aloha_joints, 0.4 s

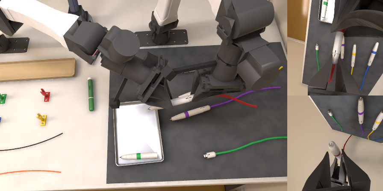R joints 60 53 42 21 80 -37, 403 293 167, 30 85 -43, -87 7 -49, 33. L joints -21 13 78 84 81 72, 396 358 184, 15 -11 -98, -99 -6 -14, 15. Camera 672 244 758, -44 -2 -90, 3 100 -4
[-0.372, 0.223, 1.358, 1.461, 1.412, 1.261, 0.20, 1.043, 0.918, 0.734, 0.370, 1.403, -0.649, 0.44]

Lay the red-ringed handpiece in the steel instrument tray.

[-0.372, 0.221, 1.358, 1.456, 1.413, 1.265, 0.06, 1.045, 0.921, 0.730, 0.375, 1.402, -0.649, 0.09]
